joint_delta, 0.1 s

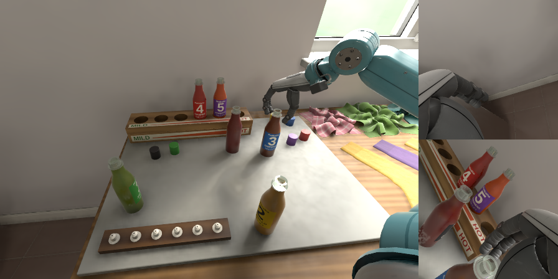R joints -41 79 76 116 82 -72 16, 458 -481 167, 6 0 -100, 100 0 6, 43, tips 15 18 124, 24 75 125, 6 76 125. L joints 124 84 -57 118 96 -105 34, 402 398 323, 0 0 -100, -100 0 0, 96, tips 15 12 123, 21 -106 124, 4 -106 125. Torso joints 183. Base. Head -36 39. Camera 193 -50 447, 63 -45 -63, -58 -81 0

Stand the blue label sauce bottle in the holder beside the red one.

R496492486506491516501500t500500500i500500500m500500500
